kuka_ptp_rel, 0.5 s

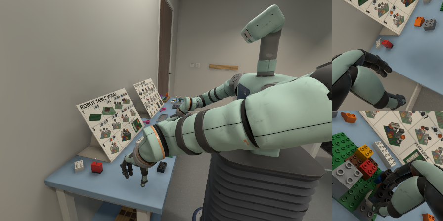R joints 47 42 -55 125 58 -108 106, 429 -86 63, 0 4 -100, 99 11 1, 33, tips 12 15 104, 17 60 106, 4 61 105. L joints 104 102 -122 117 96 -25 15, 444 372 132, 1 -1 -100, -91 42 -1, 46, tips 13 -10 104, 18 -68 105, 4 -69 105. Torso joints 257. Base. Camera 291 714 483, 19 -92 -33, -97 -22 5

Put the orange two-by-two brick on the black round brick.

R: GRIP(46.0)
R: SET_thumb({thumb_x 0.8, thumb_y -1.4, thumb_z 0.0})
R: SET_index({index_x 1.0, index_y 4.4, index_z 0.1})
R: SET_middle({middle_x 0.0, middle_y 3.7, middle_z 0.0})
